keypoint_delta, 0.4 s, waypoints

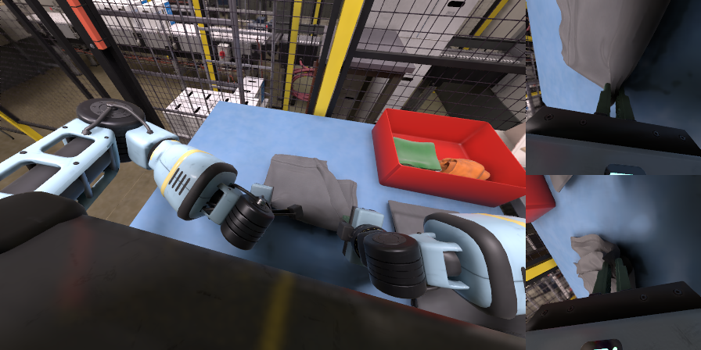R 225 457 170, 14 80 59, -19 61 -77, 10. L 6 458 231, 16 80 58, -19 60 -78, 10. Base. Head 14 54. Camera 503, 0 81 58, 100 0 0

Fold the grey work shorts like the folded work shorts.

R505458518495515483497507489 L504459517498505490497514485 B500500500
